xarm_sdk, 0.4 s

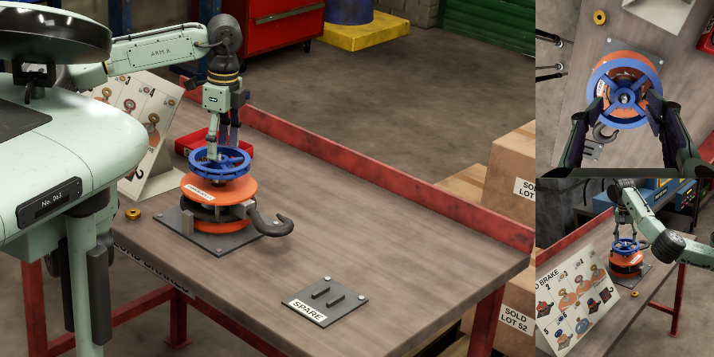R 665 0 191, -1 0 -100, 99 15 -1, 67. Base. Camera -752 -965 1009, 76 45 -46, 53 -84 5
arm.set_servo_cartesian([665.0, -0.3, 190.8, -179.7, -0.1, 98.7])
arm.set_gripper_position(473)
base.move(0.0, 0.0, 0.0)

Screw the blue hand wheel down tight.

arm.set_servo_cartesian([665.0, 0.0, 166.0, -179.7, 0.1, 98.9])
